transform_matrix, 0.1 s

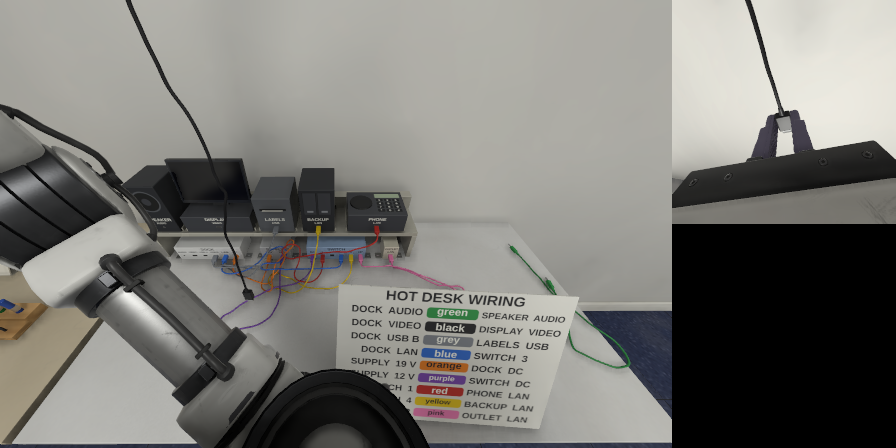R 565 199 854, 97 -25 0, 25 97 0, 19. Base. Head 0 43. Camera 253 0 625, 73 0 -68, 0 -100 0
matrix: 0.003 0.254 0.967 0.565 0.003 0.967 -0.254 0.199 -1.000 0.003 0.002 0.854; gripper: 0.019
base: 0.000 0.000 0.000
head: -0.001 0.751

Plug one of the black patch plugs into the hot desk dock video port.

matrix: -0.103 0.083 0.991 0.551 0.012 0.997 -0.082 0.254 -0.995 0.003 -0.104 0.839; gripper: 0.000
